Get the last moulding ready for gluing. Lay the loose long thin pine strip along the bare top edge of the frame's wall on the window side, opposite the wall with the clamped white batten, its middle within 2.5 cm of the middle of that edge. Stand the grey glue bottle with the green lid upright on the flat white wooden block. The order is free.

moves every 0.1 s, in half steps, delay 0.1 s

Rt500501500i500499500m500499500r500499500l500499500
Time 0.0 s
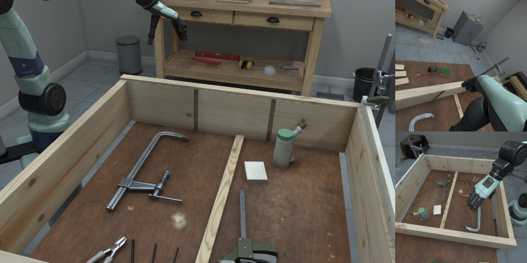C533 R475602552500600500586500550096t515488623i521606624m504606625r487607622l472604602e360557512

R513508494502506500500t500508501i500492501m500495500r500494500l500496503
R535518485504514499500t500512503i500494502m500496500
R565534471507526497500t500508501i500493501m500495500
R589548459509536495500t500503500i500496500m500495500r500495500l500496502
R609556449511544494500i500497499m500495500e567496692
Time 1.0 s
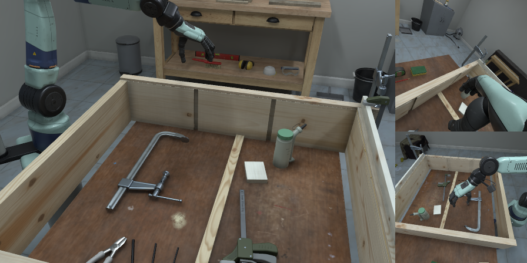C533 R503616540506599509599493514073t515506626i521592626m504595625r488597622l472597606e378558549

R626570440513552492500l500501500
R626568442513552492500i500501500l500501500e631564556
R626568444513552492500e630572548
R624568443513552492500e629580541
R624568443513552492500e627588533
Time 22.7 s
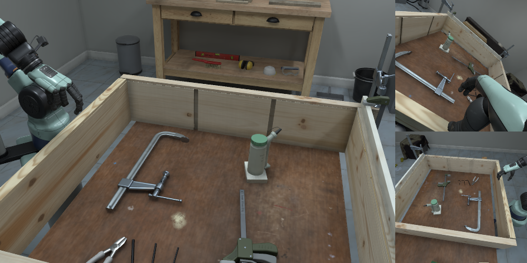C533 R405632482504600501597496475065t515506625i524587625m506587625r490541566l478539560e309578553

hold
hold
hold
hold
hold
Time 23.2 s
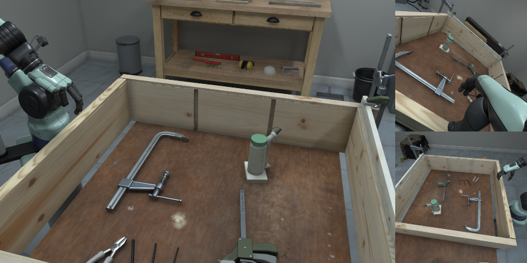C533 R405632482504600501597496475065t515506625i524587625m506587625r490541566l478539560e309578553

done
